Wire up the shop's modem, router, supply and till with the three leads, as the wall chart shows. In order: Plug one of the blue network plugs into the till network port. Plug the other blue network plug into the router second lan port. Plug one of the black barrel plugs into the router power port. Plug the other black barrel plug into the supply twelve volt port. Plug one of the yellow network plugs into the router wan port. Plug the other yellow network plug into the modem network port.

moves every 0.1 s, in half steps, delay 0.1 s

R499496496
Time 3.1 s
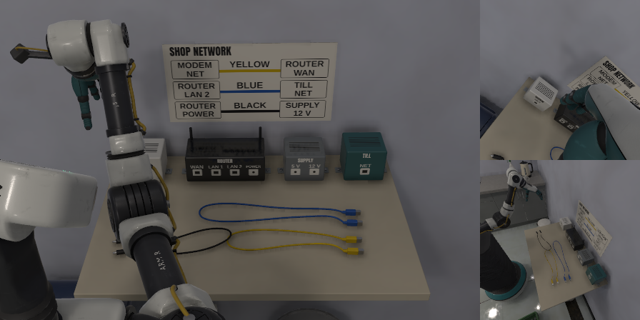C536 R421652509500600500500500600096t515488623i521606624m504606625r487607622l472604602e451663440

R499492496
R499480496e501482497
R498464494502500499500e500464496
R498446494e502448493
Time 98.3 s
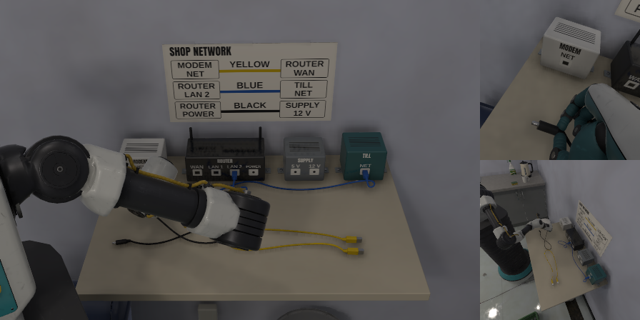C536 R434736531463593502518505598000t516537606i519554608m507545563r490543556l478542551e495670443

R571484533507564495500t502511494i502490494
R580486529509566496500t502512493i502489493
R586488527510566498500t503513493i501488493
R590494521511566502500t503515492i501487492
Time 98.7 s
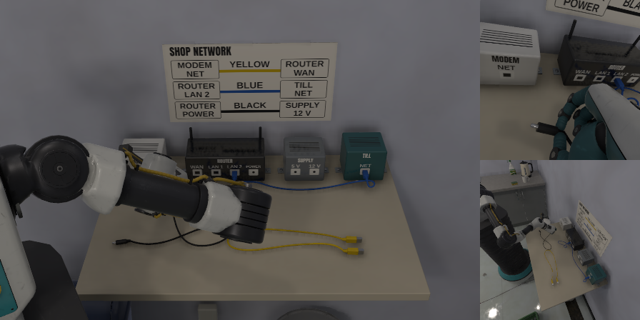C536 R450733538471593522559499581000t516537606i520553608m507545563r490543556l478542551e496668445

R593498517512564504500
R596502514512562504500
R598504513512560504500
R597508512514560508500
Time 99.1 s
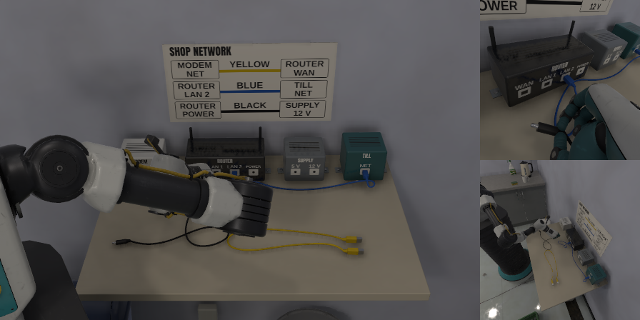C536 R470733543482590540588496548000t516537606i519553608m507545563r490543556l478542551e496667446

R596512510514558508500t503513493i502488493
R594516509513554510500t503511494i502490494r500500499
R590520510513550510500t503513493i502488493
R577522511512542508500t503509496i502492496m500501499
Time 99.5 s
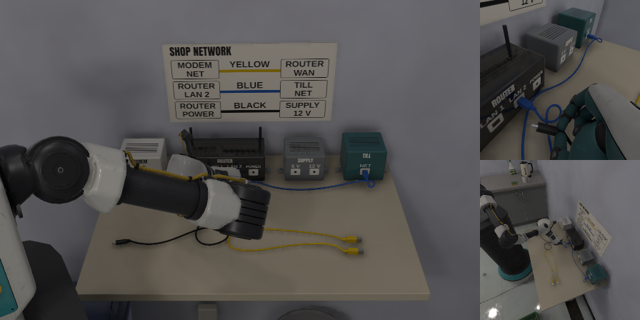C536 R490737545495585552600500510000t516537606i519553608m507545563r490543556l478542551e495670447

R566524509509536507500t503510495i502491495
R548518507507526506500t503512494i501489493
R532510505506518504500t502510495i499490494
R515504500t502507497i499493496
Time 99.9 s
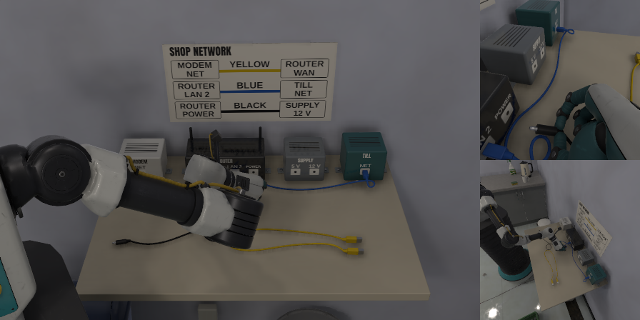C536 R504742548503581558599506486000t516538606i522553609m507546562r490543555l478542551e491675448

R504500500502504499500
hold
R497496499
hold
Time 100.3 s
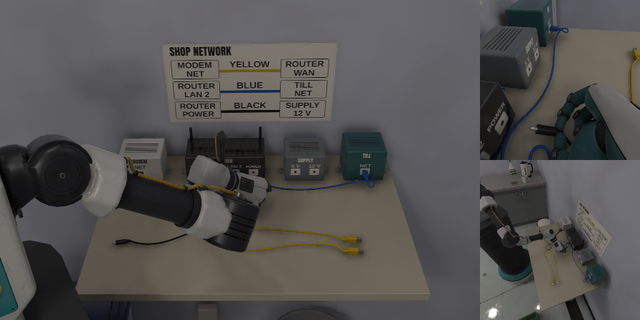C536 R505742548504581559599506484000t516537607i521553609m507546562r490543555l478542551e490676448

R498496501496502501500
R498496505490504502500
R500494511481506501500
R501494513473508502500
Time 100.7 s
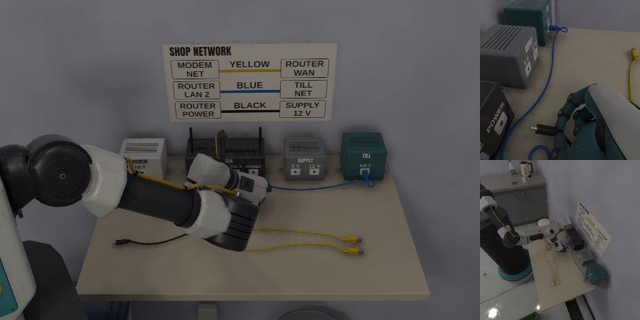C536 R505742548505585553598506482000t516537607i521553609m507546562r490543555l478542551e488678451

R500494517467510504500
R498496518465510503500
R498496518463510504500
R500496517465510503500t503509495i500491494m500499501
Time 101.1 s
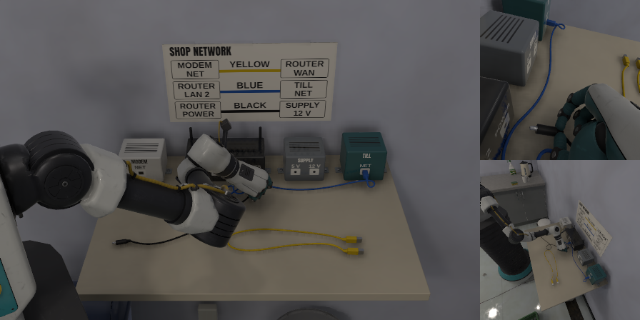C536 R505742551505594534597504475000t516537607i521553609m507546562r490543555l478542551e477683462

R501496514471510503500t503508496i500493495
R497498510477508502500i500492495
R497496503486504501500i499493496
hold
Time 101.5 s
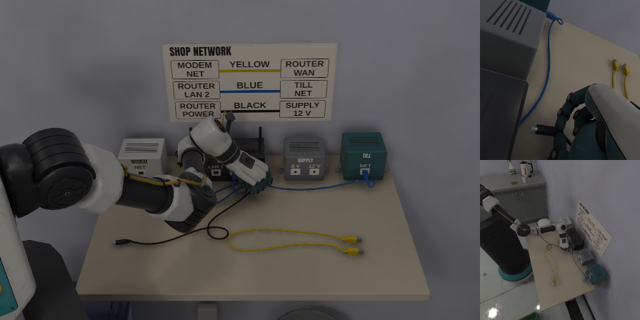C536 R505742553504599514595501469000t516537607i521553609m507545563r490543555l478542551e465684474

hold
Rt502508496
R499496498
hold
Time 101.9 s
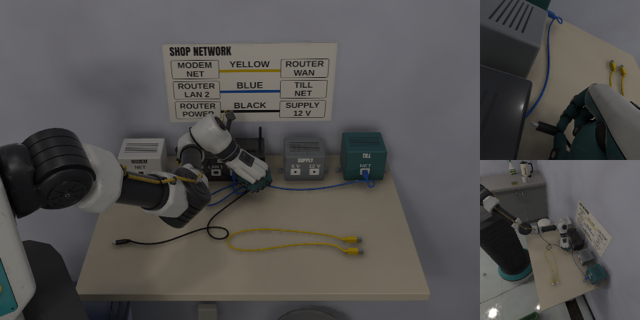C536 R506742553504599514595500469000t516537607i519553609m507545563r490543555l478542551e465684474

hold
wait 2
R499494496
R500492494
hold
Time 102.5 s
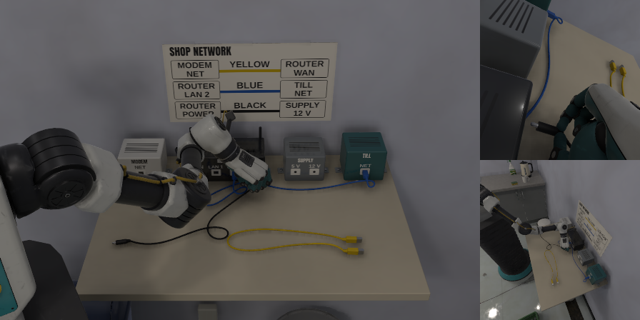C536 R506742553504599514595500469000t516537607i519553609m507545563r490543555l478542551e465684474

hold
hold
R498498505500494500500
R496498512498490501500
R495498515497486499500
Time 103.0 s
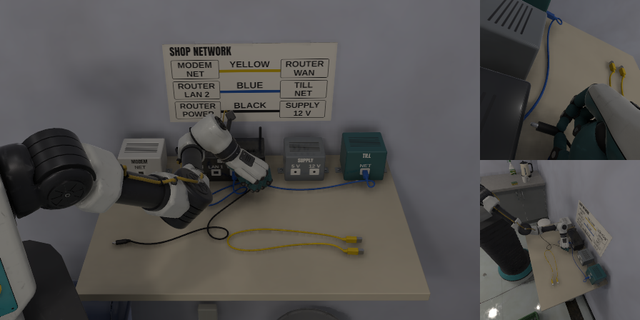C536 R506742554504599513596500472000t516537607i519553609m507545563r490543555l478542551e465684474

R496496517499488498500
R497496514500492500500
R496494512
R497496508500498500500
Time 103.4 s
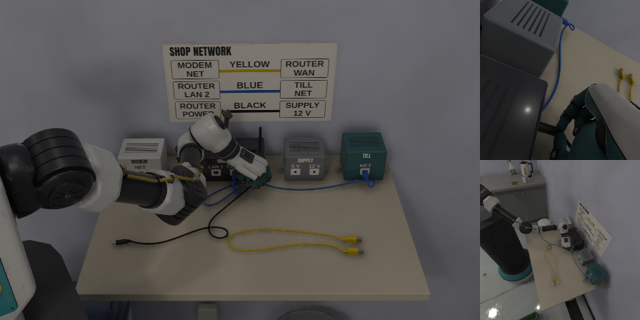C536 R505742557503599513597500478000t516537607i519553609m507545563r490543555l478542551e462683477

R497496508
Rt503509495i502491494
Rt503510494i502490493
Rt503512494i502489493
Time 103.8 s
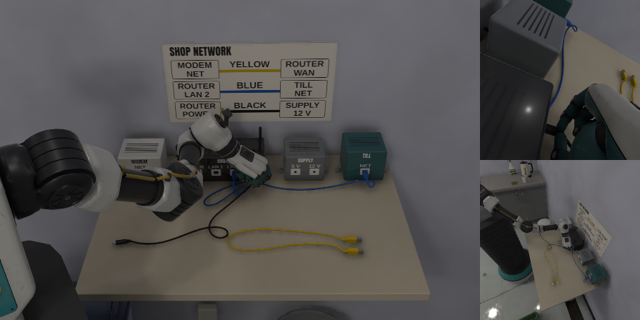C536 R505742558503599513598500478000t515537607i519553609m507545563r490543555l478542551e461683478

Rt504513493i502488492
Rt503514492i501486491
R495494504t504515491i502486490
R494492507
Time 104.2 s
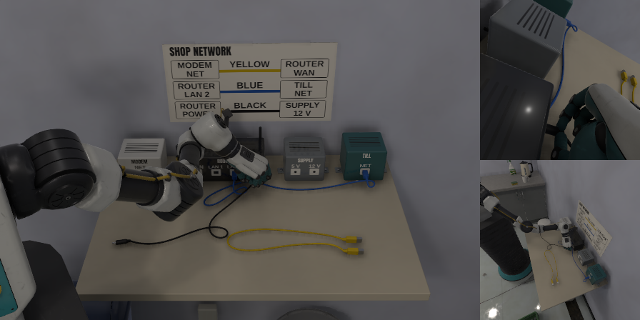C536 R505742558503599513598500478000t515538606i519553608m507545563r490543555l478542551e461683478

R493492509
R492492512
R492492514
R491492516
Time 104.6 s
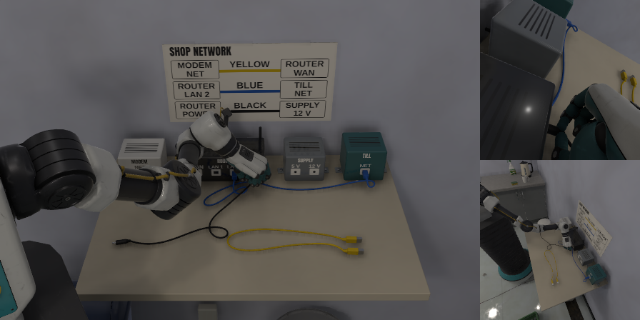C536 R505742559503599512597500478000t515538606i519554608m507545563r490543555l478542551e459682480

R492492518
R491494516
R491494516
R492494518
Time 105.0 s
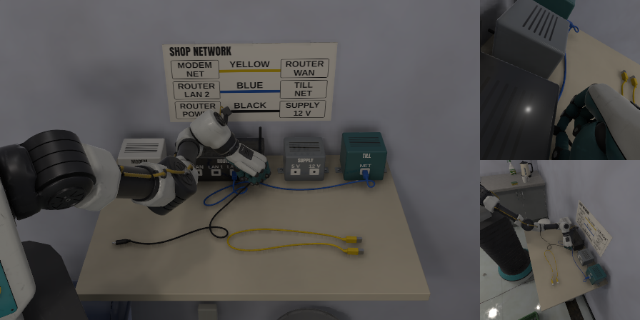C536 R505742560503599512597500477000t514539606i519554608m507545563r490543555l478542551e457681482

R490494519
R490494519
hold
hold
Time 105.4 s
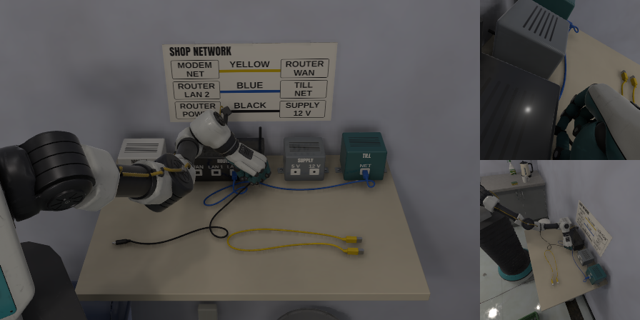C536 R505742560503599512597500477000t513539606i519555608m507545563r490543555l478542551e456680484

R495494508
R496494500
R497494493
R497494488
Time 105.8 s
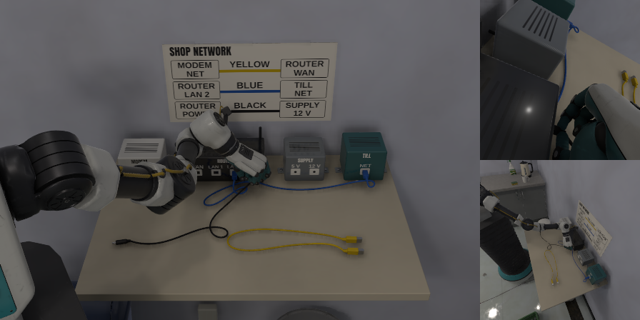C536 R505742560503599513598500478000t514539606i519555608m507545563r490543555l478542551e459682480

R498494490
Rt504512493i503487492
Rt503508496i502491495m500501499
Rt503507496i502492496
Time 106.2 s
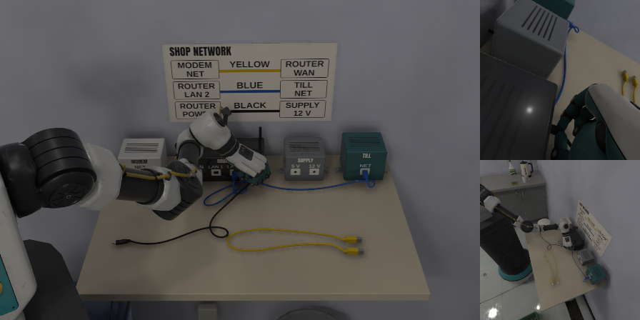C536 R505742559503599513598500478000t516538606i519554608m507545563r490543555l478542551e461683479

Rt503509495i502490495
R500496494t502507496i500492495
hold
R499496492t502509495i501490494
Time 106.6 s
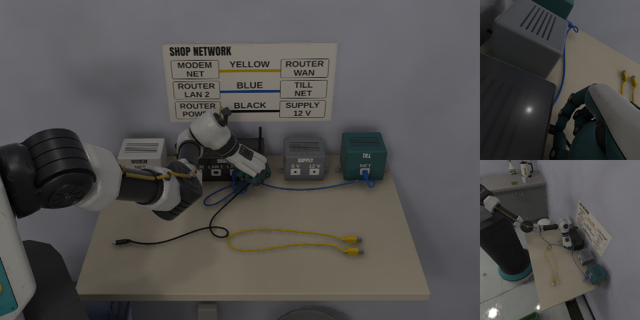C536 R505742559503599513598500478000t517538607i520554608m507546562r490543555l478542551e461683478

Rt502511494i502489494
Rt502512493i502488493
Rt502514492i503487492
Rt503515491i503486491
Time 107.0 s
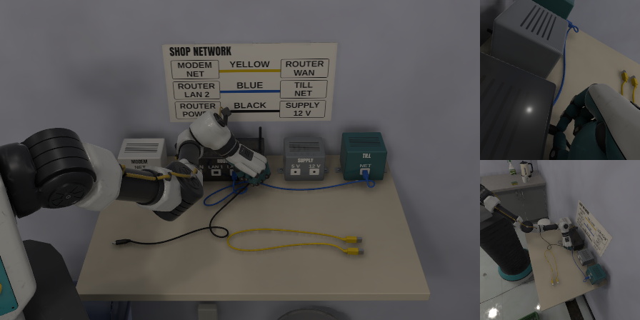C536 R505742559503599513598500478000t517537607i519553608m507546562r490543555l478542551e461683478

Ri502487491m500499501
R500496494t502510494i502492494m500499503r500499502l500499501
Rt501500498i500503498m500498507r500499504l501499503
R500494496t501494501i498510500m500501508r500498508l501498507
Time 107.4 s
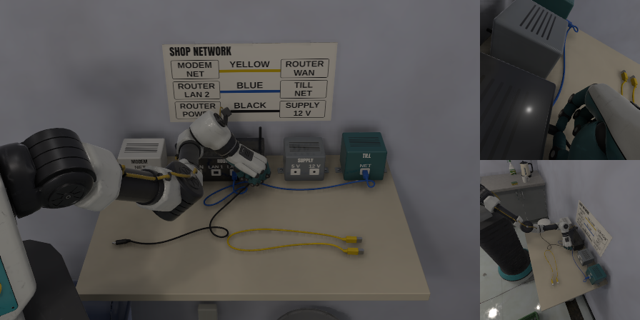C536 R505742559503599513598500478000t518537606i521554608m507544566r490542557l478541552e461683478

R500490494t500492502i497511500m500500509r500499505l501499505
R499482492t500492502i498508500
R499474487t500497499i499503500r500500502l500500502
R499468481
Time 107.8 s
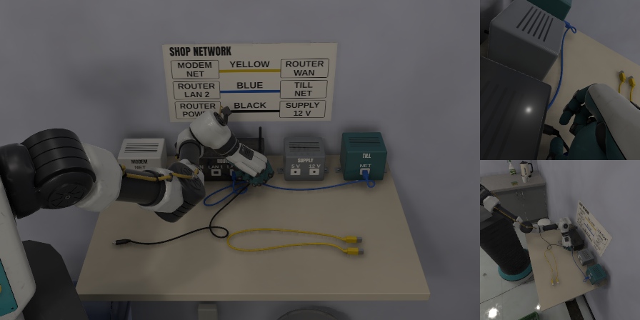C536 R505740558503599513598500478010t518529608i518564607m507544574r490541563l479540557e464683476

R501464474504500499500t500501499i500499501r500500502l500500502
R498472468515500500500i500499500r500500502
R500482466528500500500
R498490467536500499500r500499501l500499501
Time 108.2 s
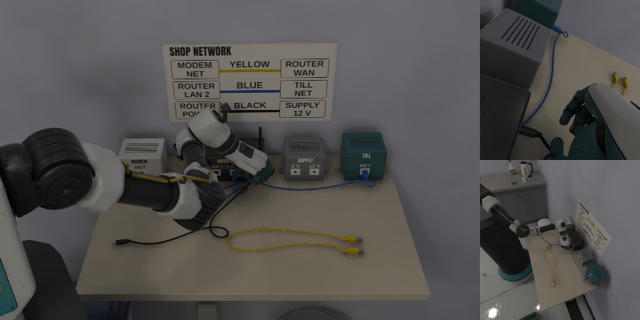C536 R505735553504597523598501478009t518530607i518564608m507544574r490541566l478540559e478680465

R498490467539500500500
R497490469539500500500
R497490469537500501500
R495494472535500501500
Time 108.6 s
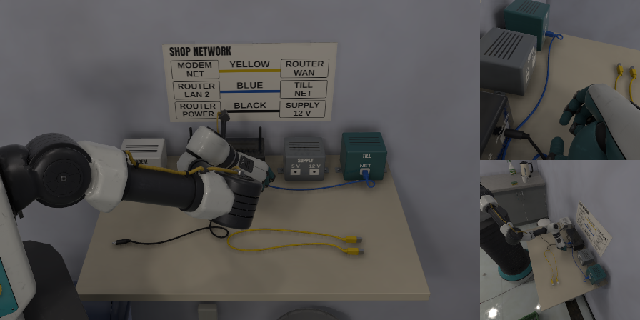C536 R505733547505586551598507479009t518530607i518564608m507544574r490540566l478539560e495665454

R495496481524498501500
R496498491
R497496499503500501500
hold
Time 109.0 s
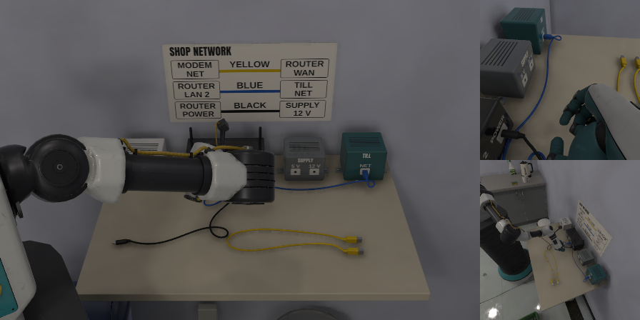C536 R504733545504582557598509481009t518530607i518564608m507544574r490540566l478539560e499656454

hold
hold
R487494499497494497500t500502499i500498499
R473494502496488495500t500506498i501494498m500499498r500501498l501501498
R454494503493478492500t500502499i501498499m500499500r500501500l501500500
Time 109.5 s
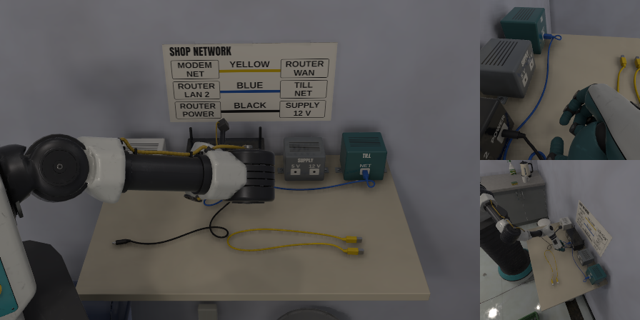C536 R503733545503583556598508483007t518531606i518563607m507544574r490540566l478539560e498657453

R439492504489470489500t500506498i501494498m500500498r500500498l500500498
R421490501489460487500t500499500i500499500m500500501r500500501l500500501
R404490497489452489500t500504499i500495499m500500498r500500498l500500499
R391490491489444489500t499497502i499503502m499500501r500500501l500500501
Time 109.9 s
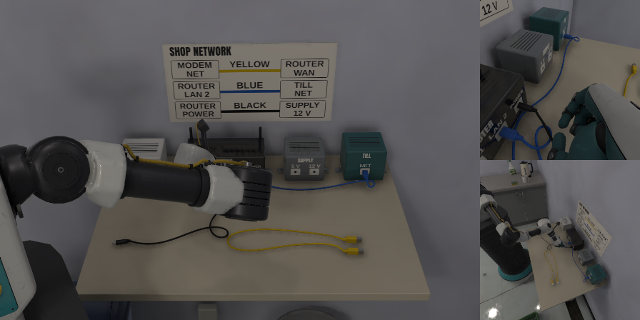C536 R490732545497586550600500506000t518535605i519558606m507543573r490540565l479539559e496665450

R383488488492438490500
R383490481493434492500
R386494478493434492500m500500501
R389498475493434494500
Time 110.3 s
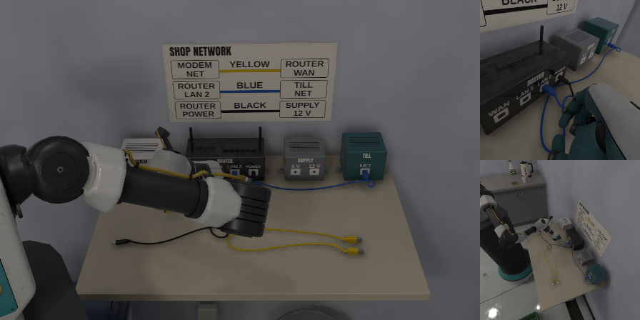C536 R464730541482590539585495552004t517533606i518560608m506543574r490540566l478539559e496669445

R392500471495434498500
R399502466494434500500
R404506464494434502500
R414514461495434504500
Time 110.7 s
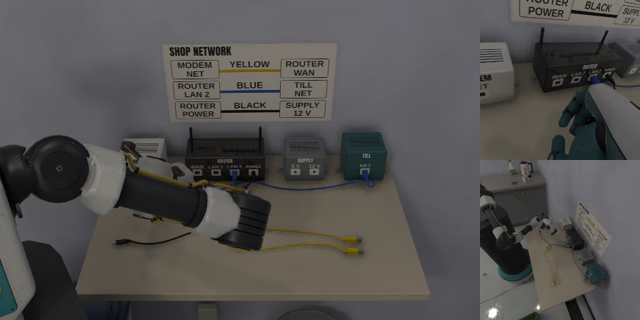C536 R445731535470592526558496582004t517533606i518560608m506543574r490540566l478539559e496671441

R421520458496434506500
R437524454496438506500
R452526454497444508500
R470526456497454510500
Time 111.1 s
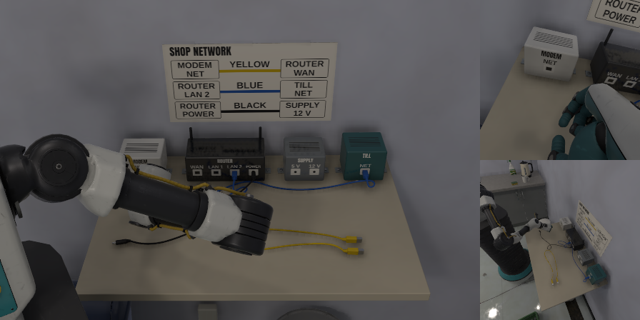C536 R430735526460591508517499599004t517533606i518560608m506543574r490540566l478539559e497670438

R481524462497462510500
R491516471498472507500
R495510481500482504500
R496504491499492503500
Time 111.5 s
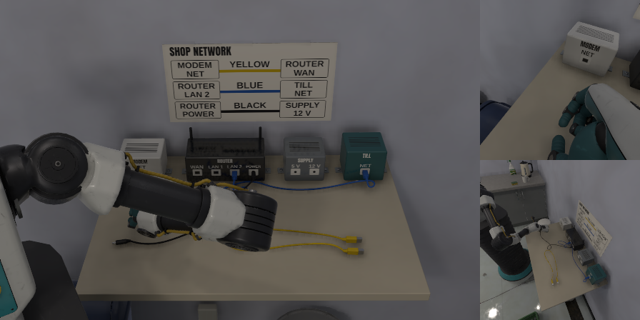C536 R427739518454589496491500600004t517533606i518560608m506543574r490540566l478539559e499666438

hold
hold
R498498501500500500500
hold
hold
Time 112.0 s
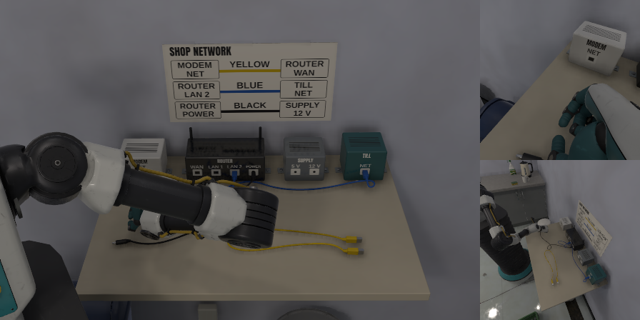C536 R427740517453588495490500599004t517533606i518560608m506543574r490540566l478539559e499666438

B497501500
B488504499
B480506499
B482506499
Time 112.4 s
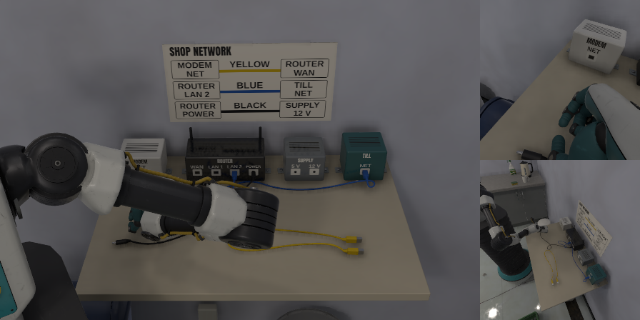C536 R428740513453588495490500600004t517533606i518560608m506543574r490540566l478539559e500666434

R500494489
hold
hold
hold
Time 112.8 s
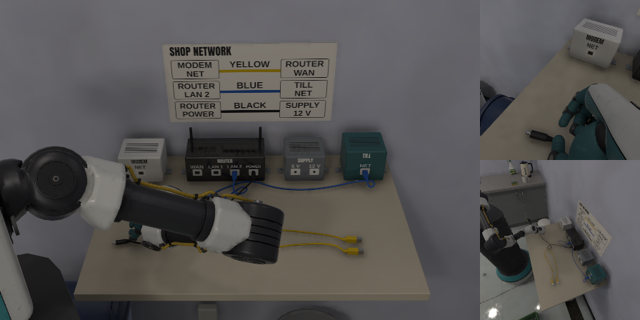C536 R428739510453588495490500600004t517533606i518560608m506543574r490540566l478539559e500666431

hold
hold
hold
hold
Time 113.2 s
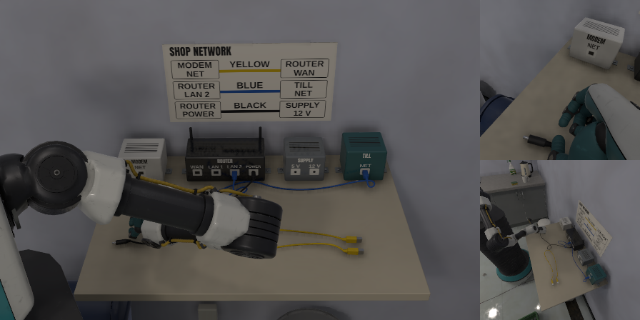C536 R428740511453588495490500600004t517533606i518560608m506543574r490540566l478539559e500666431

hold
hold
R491512499500496500500
R483524496500492500500
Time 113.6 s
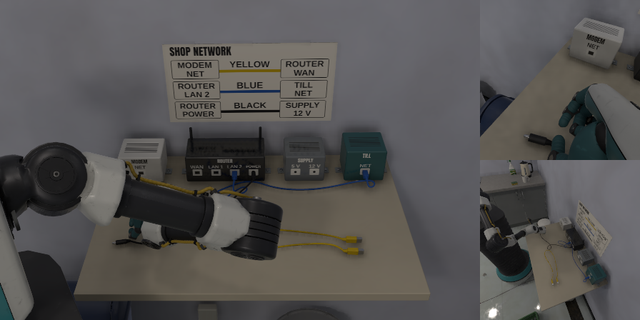C536 R428740511453588495489500599004t517533606i518560608m506543574r490540566l478539559e499667430

R478528494500488500500
R481524495499488498500
R488514496
hold
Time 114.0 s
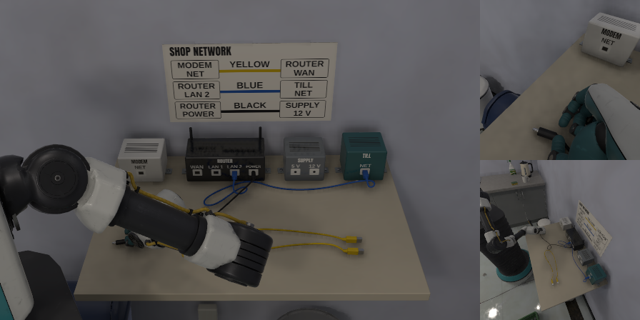C536 R425746509454588492483500598004t517533606i518560608m506543574r490540566l478539559e494677426

hold
R498498501
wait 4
R496500501
hold
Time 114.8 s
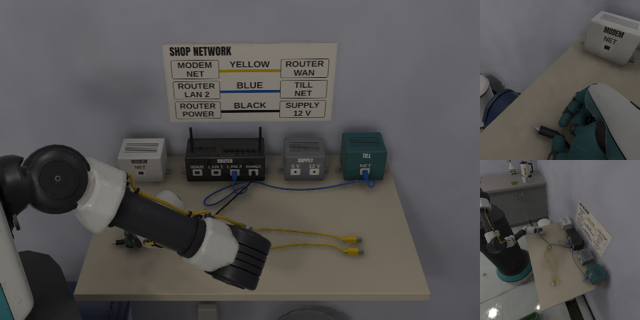C536 R425746509454588492483500598004t517533606i518560608m506543574r490540566l478539559e494677426

hold
hold
R497502499
R499508498500498500500
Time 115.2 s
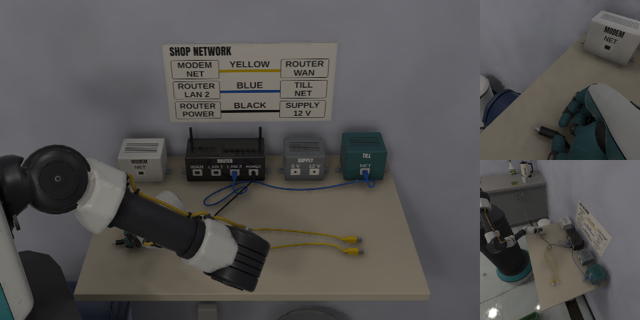C536 R425747509454588491483500598004t517533606i518560608m506543574r490540566l478539559e493678426

R499512498
R499512498
R497508499
R497506499
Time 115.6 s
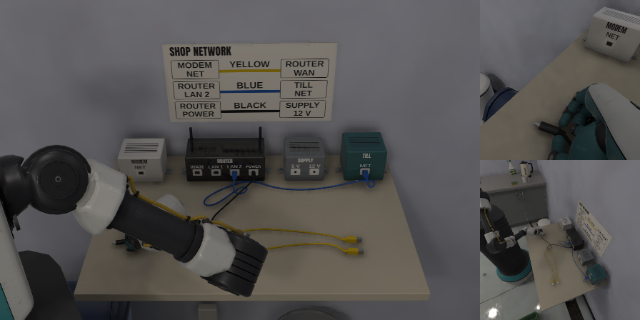C536 R425749509454588491482500598004t517533606i518560608m506543574r490540566l478539559e492680424

R498504501
R498504501t501500500
hold
Rt500500501
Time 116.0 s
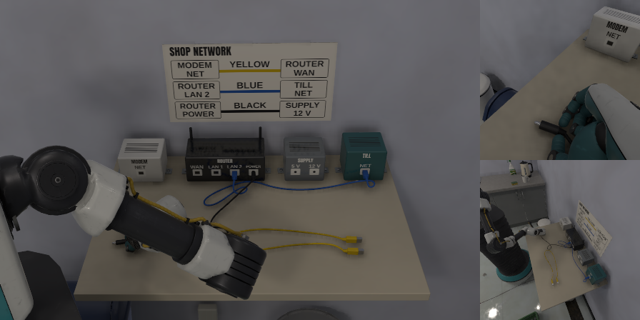C536 R425749509454588491482500598004t518533606i518560607m506543574r490540566l478539559e492681424

hold
Rt499504501i500496501
R497502499
R497500499i500496500
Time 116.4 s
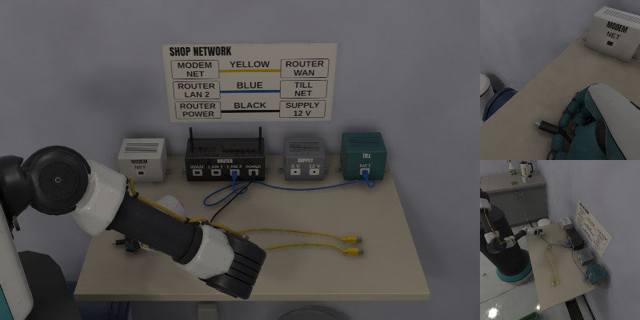C536 R425749509454588491482500598000t518535606i518558608m506543574r490540566l478539559e492680424

R497502499500500500500t500499500i500499500
R498502501t500500499i500498499m500500499r500500499l500500499
Rt500503498i501496498m500500497r500500497l501500497
Rm500500497
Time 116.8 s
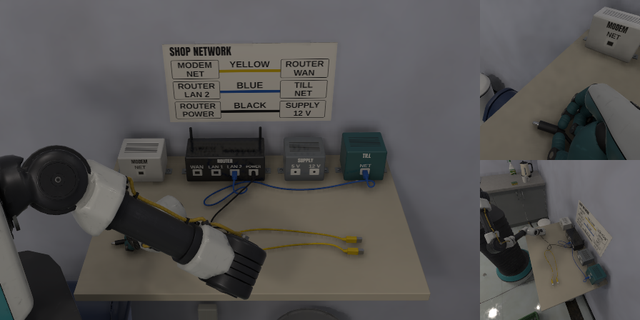C536 R425749509454588492482500598000t518536606i519556607m506543573r490540564l479539558e492681424

Rt500505498i501495498m500500497r500500497l501501497
R497498499t500506497i501494497m500500497r500500497
R497492499t500507497m500500497l500500498
R498484501i501493497m500500497r500501498l500501498
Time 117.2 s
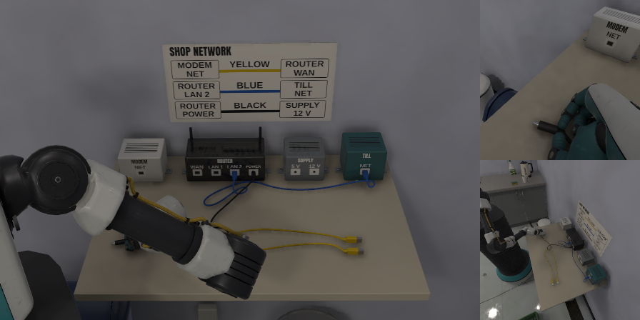C536 R425749509454588491482500598000t518536606i519556607m506543569r490540561l479540555e492680424

R498476501t501508496i502492496m500500497r500501498
R497472499t501506497i501494497m500500497r499501498l500501498
R497468499m500500497r499501498
R496470501m500501498r500501498l500501498
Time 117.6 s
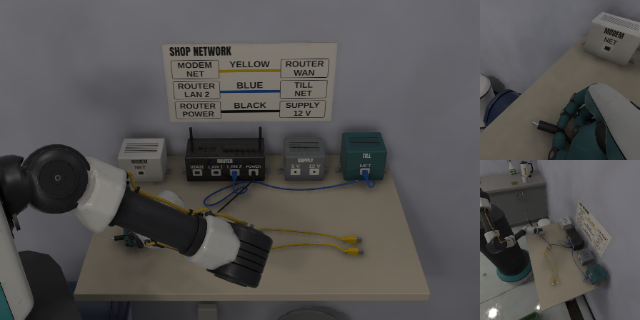C536 R425744509454588491482500598000t518536606i519556608m506543565r490541558l479541553e496674427

Ri501494497m500501498r500501498
hold
R497498499
hold
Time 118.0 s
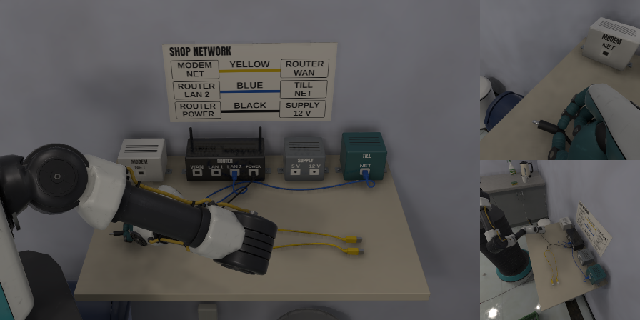C536 R425742509454588491482500598000t518536606i519556608m506544563r490542557l478542551e497672429

hold
R503492512501506497500
R509486524500514494500
R517478538499522492500
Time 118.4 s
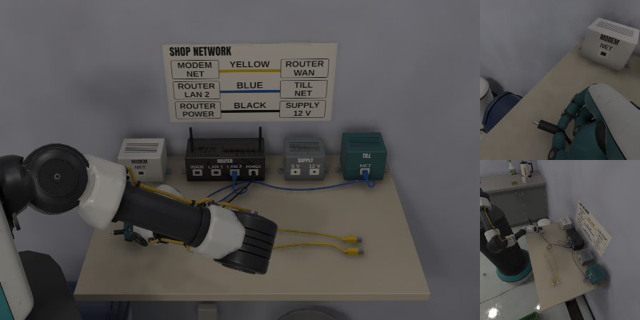C536 R426740512455589494488500599000t518536606i519556608m506544563r490542557l478542551e497671430

R525474546500530489500
R537472556502538489500
R547474561504546488500t500507497i501493496m500501500r500501499
R558476561505550490500t501509496i502492495
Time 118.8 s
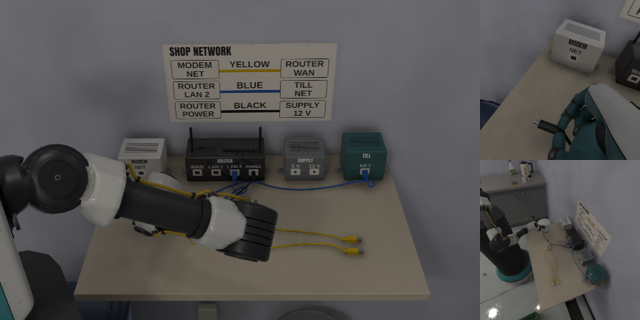C536 R434736522461592505511500599000t518536606i519556608m506545563r490542556l478542551e498669435

R567480556505552492500t501510495i502490495
R575486550506552493500t501511494i502489494
R582490545506550493500t501513493i502487492
R586494539507548495500t501515492i503486491
